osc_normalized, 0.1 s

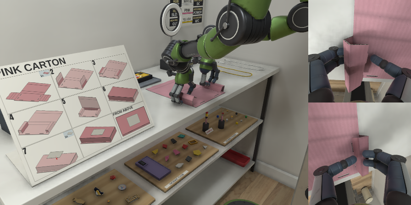R 413 -194 27, -2 -37 -93, -5 -93 37, 12, tips 0 -15 130, 12 14 130, -12 14 130. L 430 9 0, 1 -2 -100, -5 -100 1, 42, tips 0 31 126, 12 -28 130, -12 -28 130. Base. Camera -123 840 429, 60 -69 -40, -76 -65 0

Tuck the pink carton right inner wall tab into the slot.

[-0.002, 0.010, -0.007, 0.000, 0.000, 0.000, 0.78, 0.000, 0.000, 0.000, 0.000, 0.000, 0.000, 0.000, 0.007, -0.001, 0.000, 0.000, 0.000, 0.000, 0.000, 0.000, 0.33, 0.000, 0.000, 0.000, 0.000, 0.000, 0.000, 0.000, 0.000, 0.000, 0.000, 0.000, 0.000]
